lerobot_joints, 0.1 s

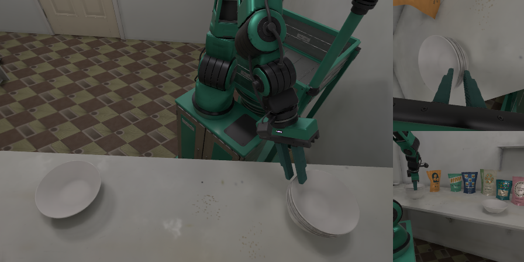R joints -21 -7 30 139 -25 16 65, 419 369 116, 0 57 -82, 0 -82 -57, 24. Camera 808 360 626, -46 -42 -79, -72 69 5
{"j1.pos": -20.9, "j2.pos": -7.2, "j3.pos": 30.2, "j4.pos": 139.1, "j5.pos": -24.7, "j6.pos": 16.0, "j7.pos": 65.5, "grip.pos": 19}

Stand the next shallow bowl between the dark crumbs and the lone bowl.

{"j1.pos": -20.9, "j2.pos": -7.2, "j3.pos": 30.2, "j4.pos": 139.1, "j5.pos": -24.7, "j6.pos": 16.0, "j7.pos": 65.5, "grip.pos": 0}
